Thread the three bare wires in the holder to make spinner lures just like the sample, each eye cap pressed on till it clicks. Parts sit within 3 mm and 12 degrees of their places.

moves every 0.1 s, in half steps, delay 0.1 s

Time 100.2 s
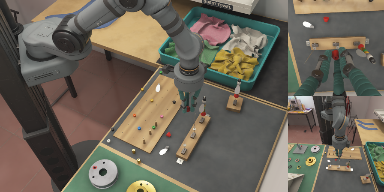C548 R523728431499600500486500599019e483615442

R517514493
R505504498
hold
hold
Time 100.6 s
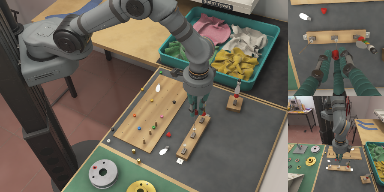C548 R526731429500600500486500599019e484617441

hold
hold
hold
R497500501
R497504501
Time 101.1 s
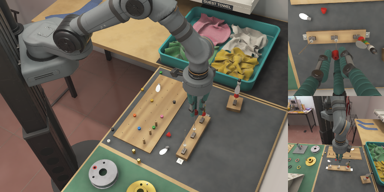C548 R526731429500600500486500599019e484617441

R499508502
R500510500
R500512500
R500510500
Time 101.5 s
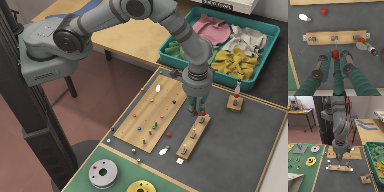C548 R525733430500600500486500599019e485618441

hold
hold
hold
R498518499
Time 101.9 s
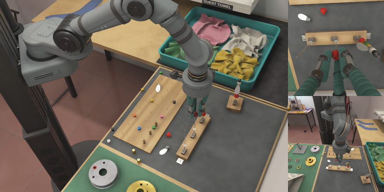C548 R525734430500600500486500599019e485618441

R498538499
R500560500
R500574500
R500574500
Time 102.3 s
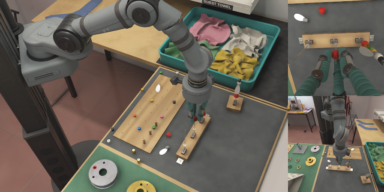C548 R525745430499600500486500599019e489626440

R500566500
R499548502
R499534502
R500518500
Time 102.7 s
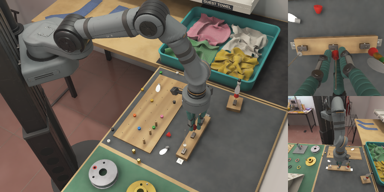C548 R525757430500600500486500599019e492635440

hold
hold
hold
R500500500500500500515
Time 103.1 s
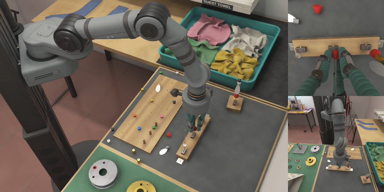C548 R525757430500600500486500599019e493635439

R500500500500500500507
hold
hold
R502482501
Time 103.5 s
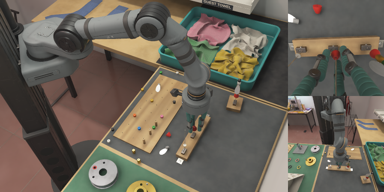C548 R525757430500600500486500599026e493635440

R502452501
R501418503
R501394507
R490386506
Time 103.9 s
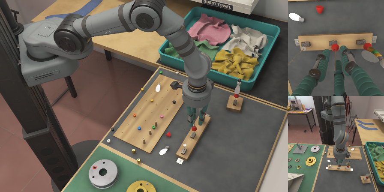C548 R526741430500600500486500599026e488623441

R471390499
R442434487501496503500e444438488
R412502475501494503500
R394552466501492503500
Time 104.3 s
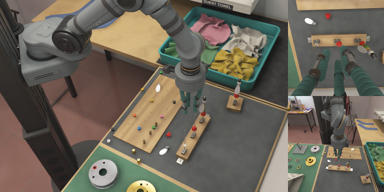C548 R514728428500600499483501599026e477610439

R391570469502492501500
R392570474502490501500
R395566473499490502500
R400564473499490502500
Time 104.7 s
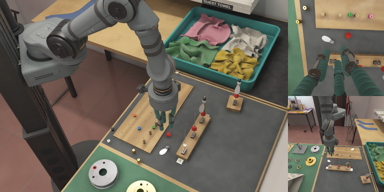C548 R491743421500600500476500597026e474613428

R401566479500490500500
R402566481500492500500
R404566482500494500500
R420560486499494502500
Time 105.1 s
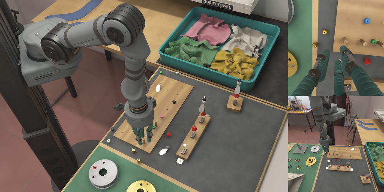C548 R470758417500600500470500595026e473625414

R450546489
R476528495
R492512498500500500500
hold
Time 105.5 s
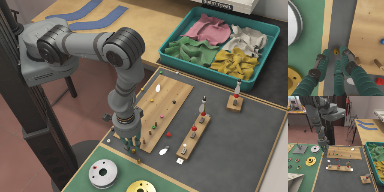C548 R463765415500600500468500595026e472633409

hold
hold
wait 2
R502500501
hold
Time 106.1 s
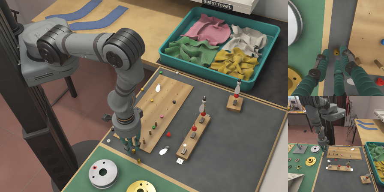C548 R463765415500600500468500595026e473633409

hold
hold
R502520501
R504540502
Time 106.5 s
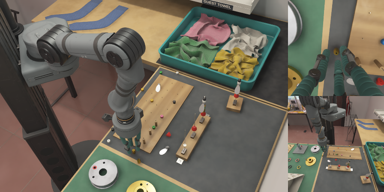C548 R463766415500600500468500595026e473635409

R504540502
R503528499
R500514500
hold
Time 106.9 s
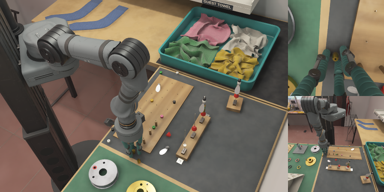C548 R463773415500600500468500595026e475641408

hold
hold
R500500500500500500490
R500500500500500500490
R500500500500500500483
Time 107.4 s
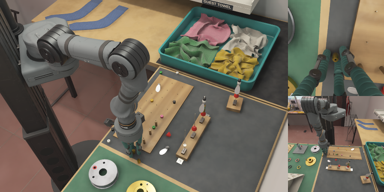C548 R463773416500600500468500595018e475642408

hold
hold
hold
hold
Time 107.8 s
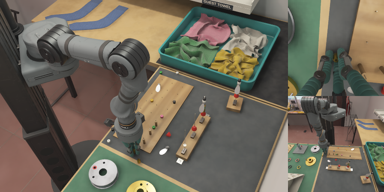C548 R463773416500600500468500595012e475642408

hold
R506484501
R516454503
R540428509
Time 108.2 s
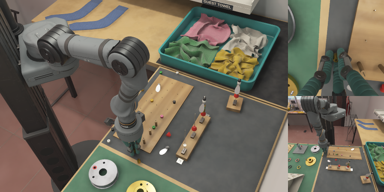C548 R465768416500600500469500595012e475637410

R572418517
R594420522
R605426522
R607430523
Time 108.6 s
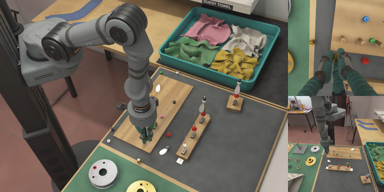C548 R483751420500600500468500595012e476619423

R608430524
R609430527e503472553
R612430526e505482545
R610434525
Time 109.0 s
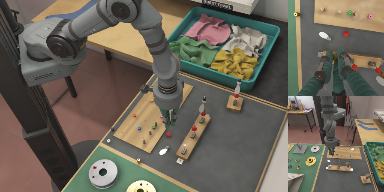C548 R506736425499600500468500595012e477612435

R608442524
R590468522
R557504515
R529520505
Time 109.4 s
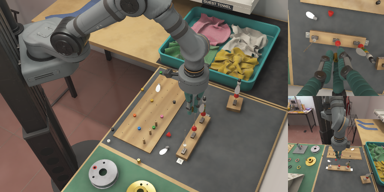C548 R524729430499600500468500595012e482615441

R511514501
hold
hold
hold
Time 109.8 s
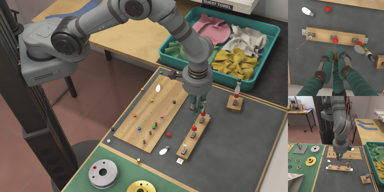C548 R526731430500600500468500595012e483617441

hold
R499504497
R499506497
R501510498
R501510498
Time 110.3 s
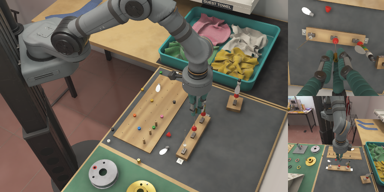C548 R526732430500600500468500595012e484618441

R501510498
R502496501
hold
R500496500
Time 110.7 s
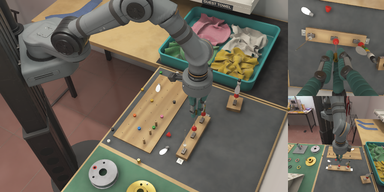C548 R526732430500600500469500595012e484618441

hold
hold
hold
hold
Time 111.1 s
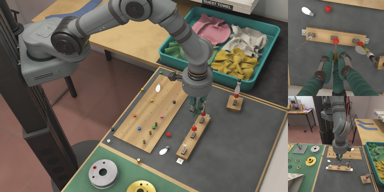C548 R526732430500600500468500595012e484618441

R500502500
hold
R500504500
hold
hold
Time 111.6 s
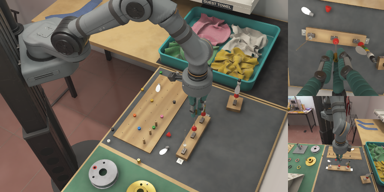C548 R526733430500600500468500595012e484618440

hold
R498518499
R498536499
R500554500
R504564502
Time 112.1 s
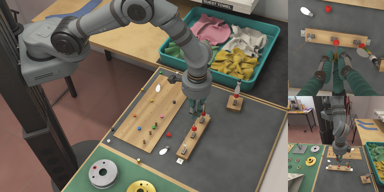C548 R525738430500600500468500595012e487623440

R504566502
R502556501
R502540501
R502526501
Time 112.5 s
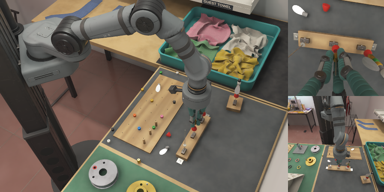C548 R526751430500600500468500595012e490632439

R500514500
hold
hold
R502500501
